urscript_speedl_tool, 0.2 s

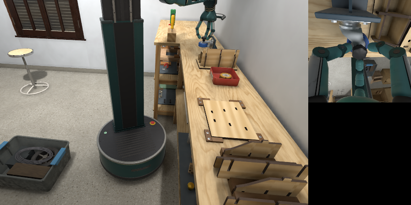R 325 291 1178, -7 99 -12, -49 -14 -86, 39, tips 0 -27 152, 24 14 152, -24 14 152. Base. Camera 1244, 1 56 83, 100 -3 0

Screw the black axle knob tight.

speedl(in_tool([0.001, 0.000, 0.002, 0.01, 0.30, -1.99]), a=5)
rq_move(184)
set_thumb([0.000, 0.000, 0.000])
set_index([0.000, 0.000, 0.000])
set_middle([0.000, 0.000, 0.000])
set_base([0.000, 0.000, 0.00])
